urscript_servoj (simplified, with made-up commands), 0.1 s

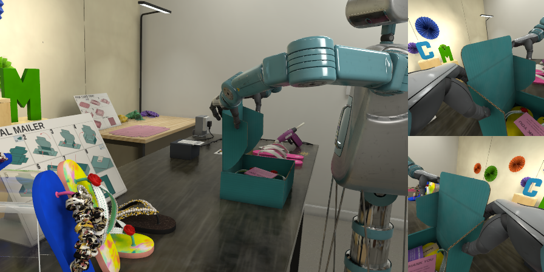R joints 114 54 -129 109 -23 8 154, 482 -121 1169, -5 61 -79, 86 43 27, 60, tips 13 10 125, 21 84 125, 4 86 125. L joints 100 59 -110 108 121 -16 3, 483 128 1169, -6 -61 -79, -85 44 -27, 62, tips 14 -9 125, 21 -85 126, 4 -87 125. Torso joints 442. Base. Camera 156 1267 1337, 33 -92 -19, -94 -35 4
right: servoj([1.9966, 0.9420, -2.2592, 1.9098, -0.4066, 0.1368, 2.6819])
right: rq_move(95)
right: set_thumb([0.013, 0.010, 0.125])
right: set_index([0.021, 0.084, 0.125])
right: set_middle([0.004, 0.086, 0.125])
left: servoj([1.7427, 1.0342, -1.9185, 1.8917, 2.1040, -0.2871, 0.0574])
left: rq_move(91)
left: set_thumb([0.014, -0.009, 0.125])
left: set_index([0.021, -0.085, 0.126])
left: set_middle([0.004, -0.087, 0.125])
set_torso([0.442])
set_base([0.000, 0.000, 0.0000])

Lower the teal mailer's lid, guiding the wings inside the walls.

right: servoj([1.9942, 0.9968, -2.2605, 2.0334, -0.4716, 0.0204, 2.6103])
right: rq_move(69)
right: set_thumb([0.015, 0.004, 0.125])
right: set_index([0.021, 0.089, 0.125])
right: set_middle([0.004, 0.089, 0.125])
left: servoj([1.8439, 1.0659, -2.0696, 2.0195, 1.9984, -0.1231, 0.0693])
left: rq_move(69)
left: set_thumb([0.016, -0.005, 0.124])
left: set_index([0.021, -0.089, 0.125])
left: set_middle([0.004, -0.089, 0.125])
set_torso([0.435])
